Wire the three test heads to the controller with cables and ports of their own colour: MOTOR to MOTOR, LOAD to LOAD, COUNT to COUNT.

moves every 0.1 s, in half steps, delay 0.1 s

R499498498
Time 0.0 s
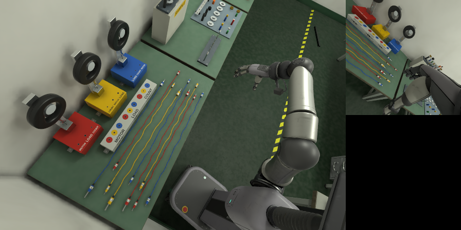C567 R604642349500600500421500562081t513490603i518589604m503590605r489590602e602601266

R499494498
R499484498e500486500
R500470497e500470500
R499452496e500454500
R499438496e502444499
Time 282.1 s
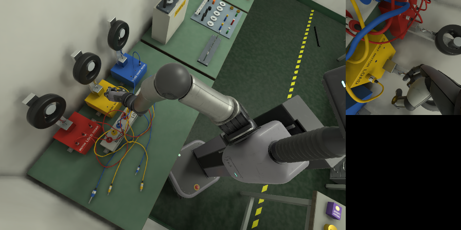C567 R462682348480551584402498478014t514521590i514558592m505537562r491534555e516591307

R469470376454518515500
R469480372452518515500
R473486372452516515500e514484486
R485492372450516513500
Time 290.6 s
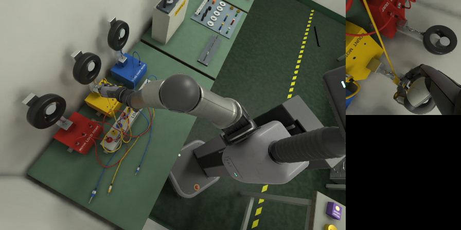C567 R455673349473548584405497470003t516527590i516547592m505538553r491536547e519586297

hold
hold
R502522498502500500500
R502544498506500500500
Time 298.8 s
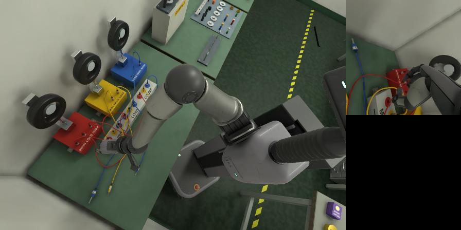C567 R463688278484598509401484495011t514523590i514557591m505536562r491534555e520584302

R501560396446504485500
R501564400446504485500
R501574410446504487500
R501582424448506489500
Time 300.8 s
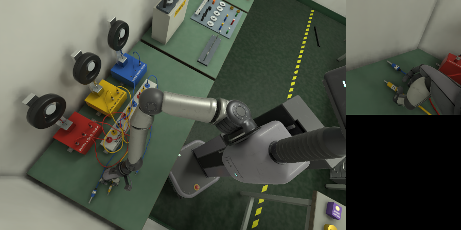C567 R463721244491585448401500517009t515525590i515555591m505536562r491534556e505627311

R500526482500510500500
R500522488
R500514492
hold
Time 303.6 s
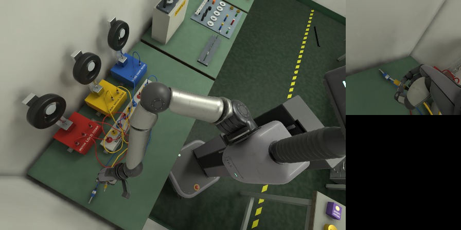C567 R461703248487594469402492516000t514529590i516546592m506537554r491535548e507610305

R495442584552492511500t501507497i501493496m500501499
R495450588552492511500t501508496i501492496
R495454590552494513500
R495458590552494513500t501506497i501495497
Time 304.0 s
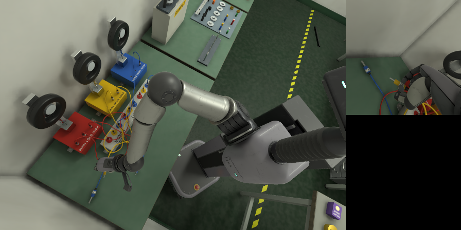C567 R460694262483598494402483508000t515529590i516546591m506538553r491536547e511598306

R495458590552494513500t501503498i501497498
R497460592550492513500r500500501e526460496
R495460592550492511500t500503499m500499501e524464498
R495460594550492511500e524468498
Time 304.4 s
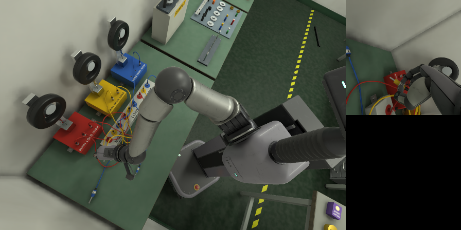C567 R459688277476595520403476499001t515529590i516546592m506538553r491536547e516590304

R495460596552492509500e522470492
R493462598552492509500e520474490
R491464600552492507500e518478492
R489466604552492505500e514482492
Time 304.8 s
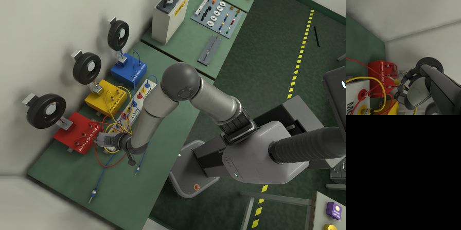C567 R458682293470585543405473488001t515529590i516546591m506537554r491536548e519585304

R487466608552492501500e512484494
R485470612552492497500e510488498
R481474618550492491500
R477478622548492487500
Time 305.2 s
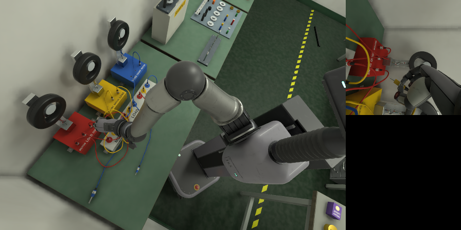C567 R455676310468570563405478476001t515529590i516546591m506537554r491536548e521582303

R477480624548492483500
R479486616544492487500
R483490600540492490500
R489494576530494494500
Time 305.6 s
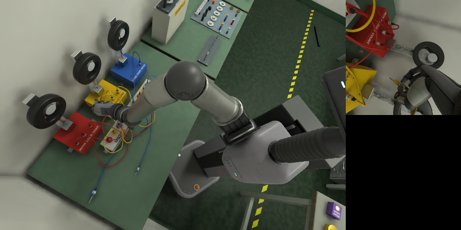C567 R451674330469556577405492468001t515529590i516546591m506537554r491536548e521583303

R493498552522496498500
R500498530
hold
R502498504
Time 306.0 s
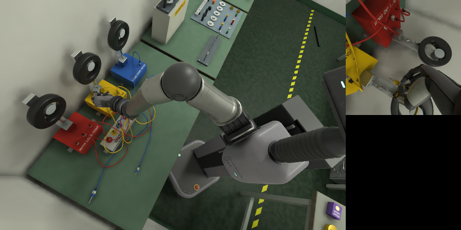C567 R450673338468547583406497465001t515529590i516546591m506537554r491536548e520585304

hold
hold
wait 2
R502520498502500500500e488516510
R502542498504500502500t501504498e474536510
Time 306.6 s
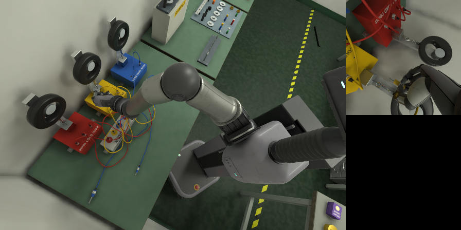C567 R450673338468546583406497465001t515529590i516546591m506537554r491536548e519585304

R502566498504500504500
R500576500504498504500
R502582498506498504500
R502582498506498504500
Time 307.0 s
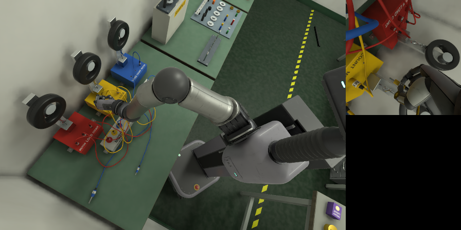C567 R450683339467544584406496465000t515529590i516546592m506537554r491536548e515592305

R504576498
R502566498502500504500
R502552498
R502540500
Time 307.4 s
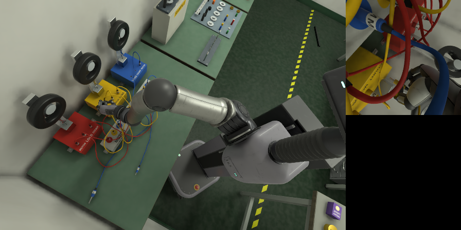C567 R450694338466541585407496465000t515529590i516546592m506537554r491536548e509603304

R504524500500500500500
R502512500
hold
hold
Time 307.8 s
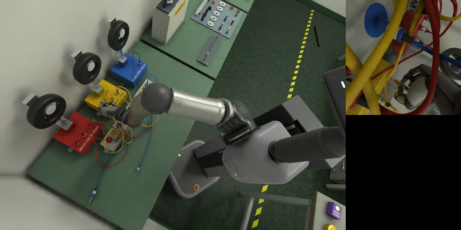C567 R450699338466541585406495465000t515529590i516546592m506537554r491536548e507608304

hold
R502502500502500502500
R502506500
R502510500504500502500
R502510498
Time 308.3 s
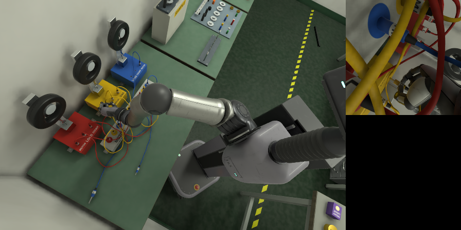C567 R450699339466540585407495465000t515529590i516546592m506537554r491536548e507609304

R502508498
hold
hold
hold
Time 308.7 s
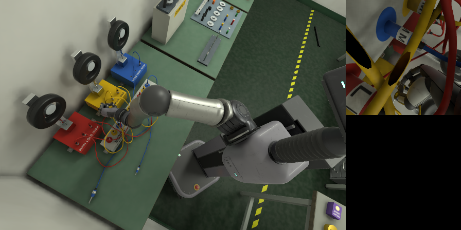C567 R450701339466539585407495465000t515529590i516546592m506537554r491536548e507611303

R502506500494500498500t501505498i500496498m500500501r500499501
R502514500490500498500t501509496i501492496
R504522500t502513494i502488493
R504526502494500498500t503514493i503487492m500501499r500501499
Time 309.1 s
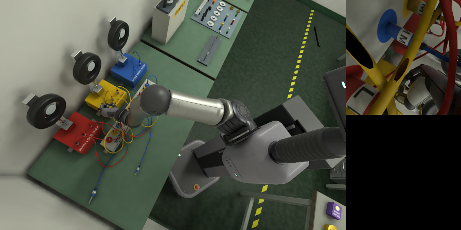C567 R450702339466542584407495465000t515529590i516546592m506537555r491535548e507611304

R504528502t503516490i503485489
R506530502t504519488i504482486
R506528500t505521486i505480484m500500499r500500499
R504522500t507522484i506478481
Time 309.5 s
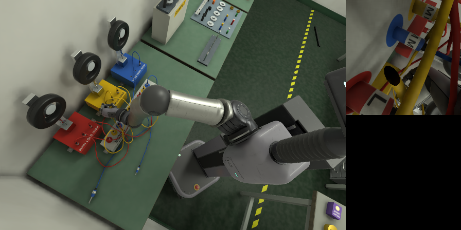C567 R450704339466543583407494465000t512531589i515547592m506538553r491536547e506613305

R502510500t507524482i507476478e500504508
R502500500i506476478
R502496500
hold
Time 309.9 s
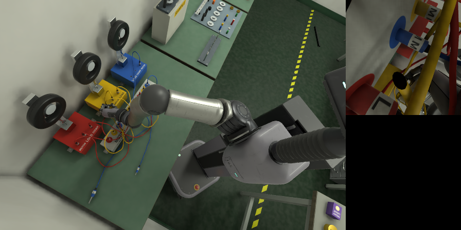C567 R450705339466544583406495465000t512531589i515547592m506538553r491536547e506614305

hold
hold
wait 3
R502498498t503515491i503485490
Rt500501499i500498499
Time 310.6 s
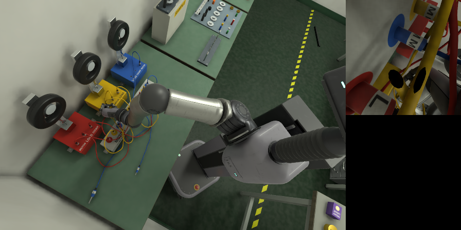C567 R450705339466544583406495465000t513531590i516547592m506538553r491536547e506613306

R502496500t500499500i500501500
R504494500t500497500i500503500
R506482492t501496500i500503500
R508472482t500493500i499507499m500499502r500499502
R510466476t501495500i499507499m500499505r500499504
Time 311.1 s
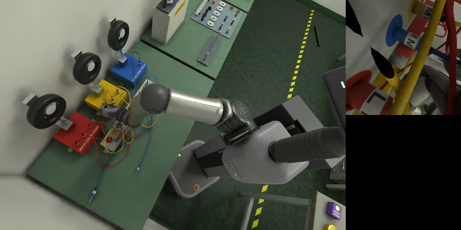C567 R450704338467544583406495465005t513527590i515551592m506538553r491536547e506612306

R510470476t501497501i499504500r500499504
R508478484i500501500m500500505r500499505
Rm500500505r500499504
Rr500499504
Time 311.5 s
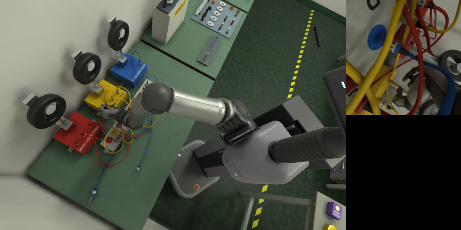C567 R452699335466544583406495465011t514523591i514556592m506537559r491534552e507608304

hold
R502498498
Rt500501500
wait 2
R504478494
R506460490
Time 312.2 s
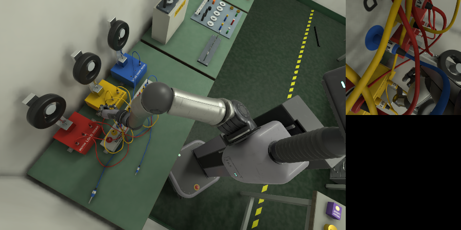C567 R452699335466544583406495465010t514524591i515556592m506537562r491534555e508607304

R506452488
R506456490
R504470494
hold
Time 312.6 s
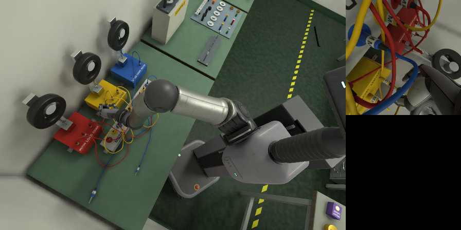C567 R452693333466544583407495465010t514524591i515556592m506537562r491534555e510602303

hold
hold
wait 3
R498510504498500498500
R496522508498500496500
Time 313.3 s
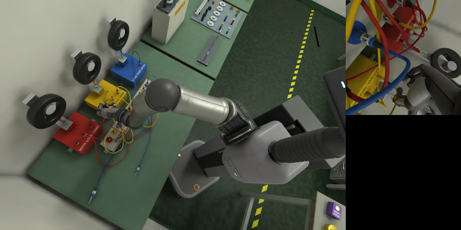C567 R452692333466544583406495465010t514524591i515556592m506537562r491534555e510600303

R494532514496500494500
R492538516496500494500
R492538518494500494500
R492538518494500494500e492528524
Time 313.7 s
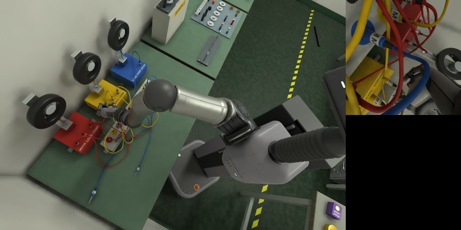C567 R451697336468546583406497465010t514524591i515556592m506537562r491534555e509603304

R494532516496500494500
R494528514496500494500
hold
R498508504
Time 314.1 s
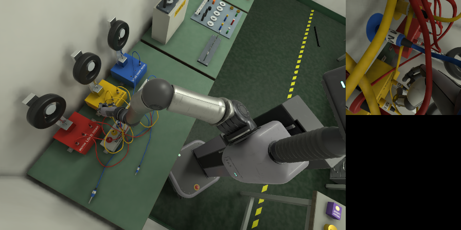C567 R450702338470550581406499465010t514524591i515556592m506537562r491534555e508607307

hold
R502500500
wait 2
Rt500504500i500495500
hold
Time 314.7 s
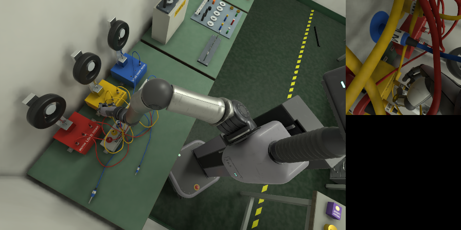C567 R449703339470550581406500465010t514524591i515556592m506537562r491534555e508608307

Ri500495500
Rt500502500i500495500
Rt500497500i501495500
Ri501495500
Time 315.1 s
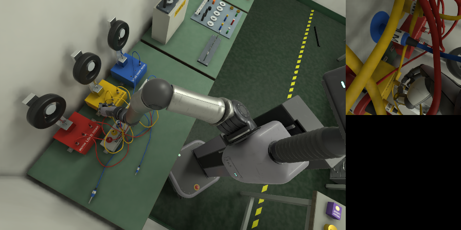C567 R450703339470550581406500465003t514527591i515550592m506537562r491534555e508608307

Ri501495500
Rt501504498i501496497
Rt502514493i502489491m500500498r500500498
Rt503522487i504483485m500500497
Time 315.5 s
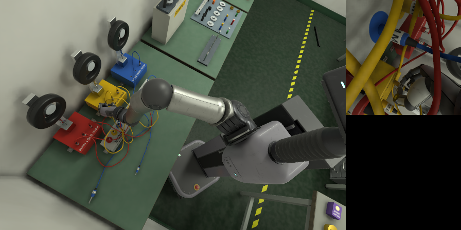C567 R449703338470550581406500465003t514525590i516545592m506537562r491534555e508608307

Rt503522486i504481483r500500497
Rt503522487i505480484m500500497
Rt502517491i504483488r500500498
Rt502513493i503487491m500500497r500500498
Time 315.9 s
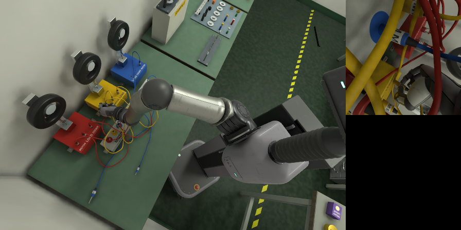C567 R449703339470550581406500465000t514528590i516545591m506537559r491534552e508608307

Rt501510495i502489493r500500498
Rm500500497r500500498
Ri502489492r500501498
R502494500t502514492i503485489m500500498r500501498
R504486500t502516491i503483487m500501498r500501498
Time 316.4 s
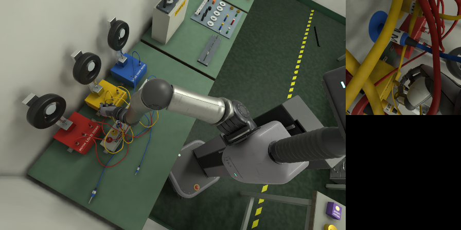C567 R449703339470550581406500465000t515528590i516545592m506537554r491534549e508608307

R504478500t502519489i504482485
R504470500t502521487i505480483r500501499
R504470498t502522485i505479481
Ri506479480r500501499
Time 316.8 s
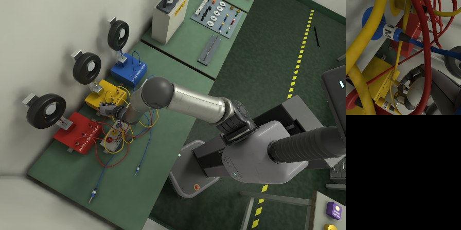C567 R449700339470550581406500465000t515529590i516545592m506538552r491535547e508606307

Rt503519488i505482484r500501499
Rt502514492i504485489m500501499r500501499
Rt501510495i502489492r500501499
hold
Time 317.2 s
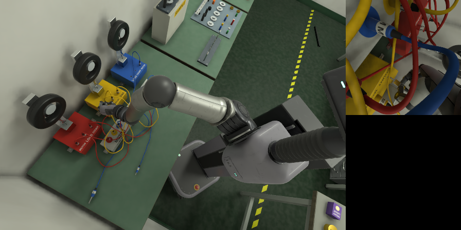C567 R450699339470550581406500465000t514529590i516545592m506539552r491537546e509604307

Rm500499500
hold
hold
hold
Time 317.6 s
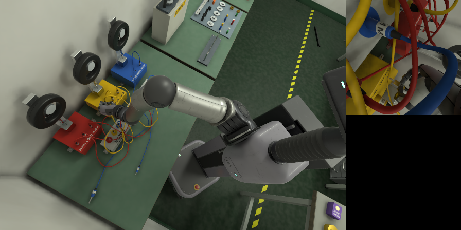C567 R450699339470550581406500465000t514528590i517544592m506538552r491537546e509604307

R502492498508500504500
R502484496516500510500m500500501r500499501
R504476492526500516500
R506472486530500518500
R514474472526500516500
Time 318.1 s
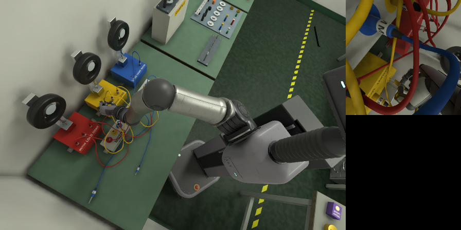C567 R450697339468544584406498465000t514528590i517544592m506538552r491536547e508605305

R521478456518500510500
R529484442510500506500e502496464
R531494438e502496468
R529516448e496514476
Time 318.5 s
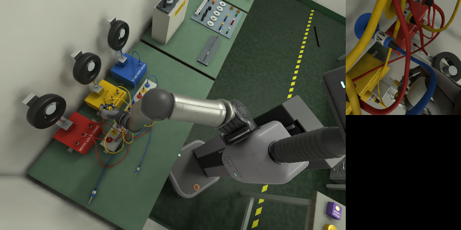C567 R452694333465532588406496465000t514528590i517544592m506538553r491536547e508606298

R526538468
R526542498
R530534526t502513494i502488492
R533520546
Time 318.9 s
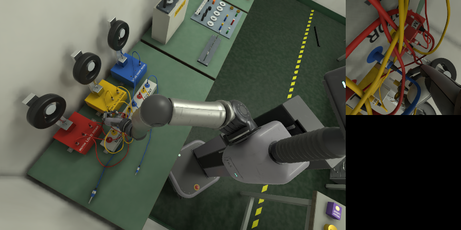C567 R456697327465531588407496465000t514528590i517544592m506538553r491536547e507609295

R537510560t502515492i502486490
R537504566t503517490i504484488
R539500568
R537494566t502513494i502488492r500501500
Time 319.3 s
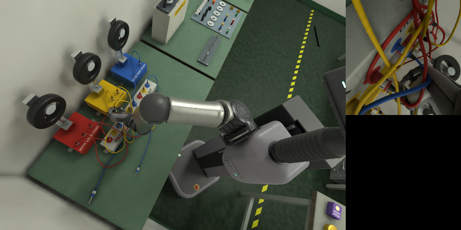C567 R461700335465531588406496465000t514528590i516545592m506538553r491536547e506611298

R535486562
R525468546t502515492i503486490
R512450528e514456516
R488444502t502513493i502487491e516452502
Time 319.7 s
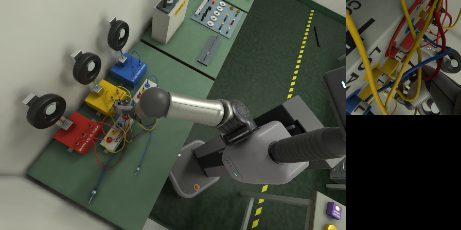C567 R466699345466531589406496465000t514529591i516545592m506538553r491537547e506610302

R468446484e516454494
R452456473e514464486
R444464469e510474484
R440480467e504492482
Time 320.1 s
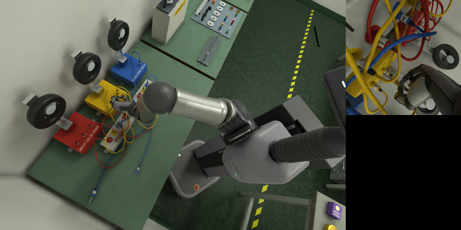C567 R462691344465531588407496465000t514528591i516545592m506538553r491537547e509603302

R440494467e496508484
R448506471
R458508478
R474506486
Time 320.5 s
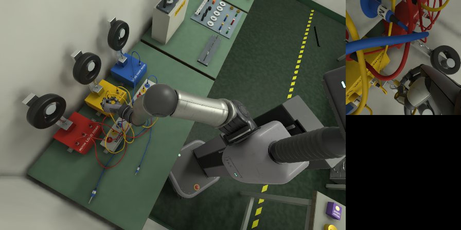C567 R453689340465531589406496465000t514528591i516545592m506538553r491537547e509603299

hold
hold
hold
hold
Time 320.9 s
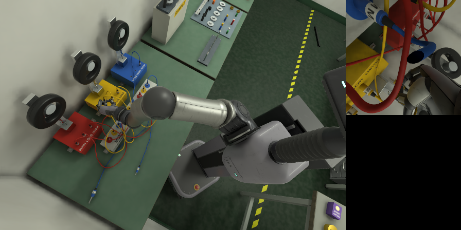C567 R450690338465531589406496465000t514528591i516545592m506538553r491537547e508604298

R500512498
R500526498
R502536498
R502540498
R502534498
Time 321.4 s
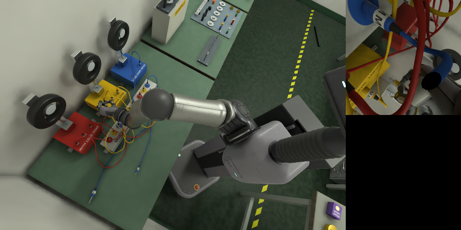C567 R450693338465531589407496465000t514528591i516545592m506538553r491537547e507607298

R502528498
hold
hold
hold
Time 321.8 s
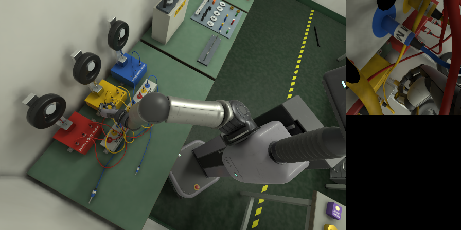C567 R450698338465531589407496465000t514528591i516545592m506538553r491537547e506612298

hold
hold
R508502502
R512506504500502502500
R504506500
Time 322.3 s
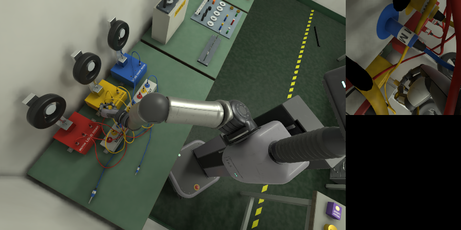C567 R450699338465531588407496465000t514528591i516545592m506538553r491537547e506612298

R492504496
R478502490500500502500
R470500488
R468498486
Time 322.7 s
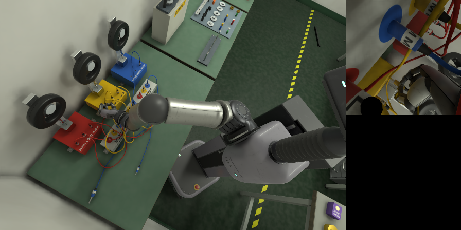C567 R449700338466531589406495465000t514528591i516545592m506538553r491537547e506614298

R466496488
R474496490
Rt502514493i503486491
R498490498t502516491i503484489
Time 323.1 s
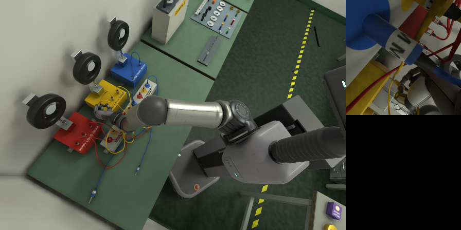C567 R444700336465531589406495465000t514528591i516545592m506538553r491537547e505615297

R512480502t503519489i504482487
R524468506t504521487i505481484
R534460508t504523484i506479481e510458512
R536462510t503519488i504482485
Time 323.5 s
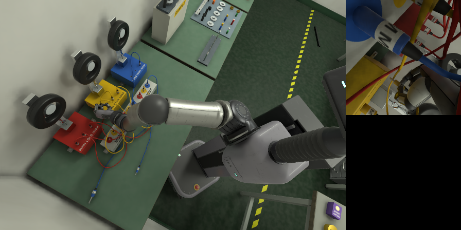C567 R445697336465531588406495465000t514529591i516544593m506538553r491537547e506613297

R532468508t502515491i503486489m500501499r500500499
R522478506t502513493i503488491m500500499
hold
hold
